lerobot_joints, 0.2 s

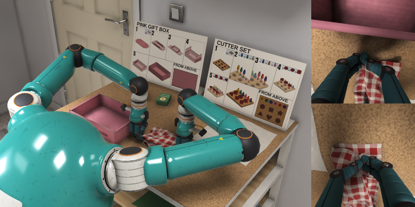R joints 107 69 -69 115 94 -89 -114, 474 -170 24, -1 0 -100, -100 -7 1, 0, tips 0 -8 146, 12 3 147, -12 4 146. L joints 128 48 -88 111 -80 79 92, 435 24 25, -1 1 -100, 100 7 -1, 0, tips 0 4 144, 12 4 145, -12 0 146. Torso joints 343. Base. Camera -445 -715 897, 68 51 -53, 60 -80 0
{"right_j1.pos": 107.3, "right_j2.pos": 69.4, "right_j3.pos": -69.2, "right_j4.pos": 114.6, "right_j5.pos": 93.8, "right_j6.pos": -89.4, "right_j7.pos": -113.7, "right_grip.pos": 0, "right_thumb_x.pos": 0.0, "right_thumb_y.pos": -8.2, "right_thumb_z.pos": 145.6, "right_index_x.pos": 11.5, "right_index_y.pos": 3.4, "right_index_z.pos": 146.9, "right_middle_x.pos": -11.5, "right_middle_y.pos": 3.8, "right_middle_z.pos": 146.1, "left_j1.pos": 127.8, "left_j2.pos": 47.9, "left_j3.pos": -88.2, "left_j4.pos": 110.6, "left_j5.pos": -79.7, "left_j6.pos": 78.8, "left_j7.pos": 92.5, "left_grip.pos": 0, "left_thumb_x.pos": 0.0, "left_thumb_y.pos": 3.8, "left_thumb_z.pos": 144.1, "left_index_x.pos": 11.5, "left_index_y.pos": 3.6, "left_index_z.pos": 144.7, "left_middle_x.pos": -11.5, "left_middle_y.pos": 0.5, "left_middle_z.pos": 146.1, "t1.pos": 342.7, "forward.pos": 0.0, "left.pos": 0.0, "turn_left.pos": 0.0}

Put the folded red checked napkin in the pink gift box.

{"right_j1.pos": 107.3, "right_j2.pos": 69.4, "right_j3.pos": -69.3, "right_j4.pos": 114.6, "right_j5.pos": 93.8, "right_j6.pos": -89.4, "right_j7.pos": -113.7, "right_grip.pos": 0, "right_thumb_x.pos": 0.0, "right_thumb_y.pos": 17.6, "right_thumb_z.pos": 130.6, "right_index_x.pos": 11.5, "right_index_y.pos": -17.6, "right_index_z.pos": 135.3, "right_middle_x.pos": -11.5, "right_middle_y.pos": -15.2, "right_middle_z.pos": 135.5, "left_j1.pos": 127.8, "left_j2.pos": 47.9, "left_j3.pos": -88.2, "left_j4.pos": 110.6, "left_j5.pos": -79.6, "left_j6.pos": 78.8, "left_j7.pos": 92.4, "left_grip.pos": 0, "left_thumb_x.pos": 0.0, "left_thumb_y.pos": -19.5, "left_thumb_z.pos": 130.0, "left_index_x.pos": 11.5, "left_index_y.pos": 18.6, "left_index_z.pos": 135.0, "left_middle_x.pos": -11.5, "left_middle_y.pos": 19.1, "left_middle_z.pos": 135.2, "t1.pos": 342.7, "forward.pos": 0.1, "left.pos": -0.1, "turn_left.pos": 0.0}
